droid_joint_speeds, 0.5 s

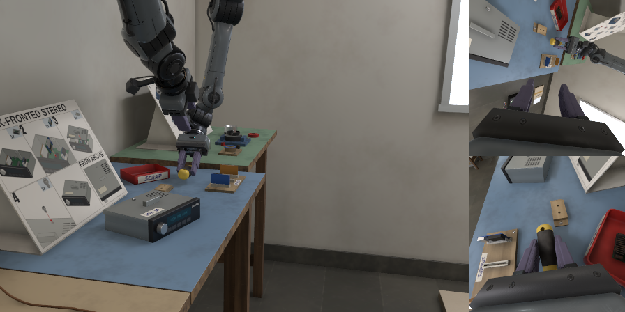R joints 32 47 -120 56 19 39 -140, 272 -314 860, 12 74 -67, 99 -17 -1, 33. L joints 63 42 -124 117 -9 -5 -51, 231 10 1081, -12 -74 -66, -12 -65 75, 50. Torso joints 726. Base. Camera 89 1158 1262, 2 -97 -23, -100 -3 1

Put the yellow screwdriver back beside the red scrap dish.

[-0.06, -0.06, 0.04, -0.11, 0.02, 0.04, 0.02, 0.76, 0.00, 0.01, 0.00, 0.00, 0.00, 0.00, 0.00, 0.47, 0.000, 0.000, 0.000, 0.000]
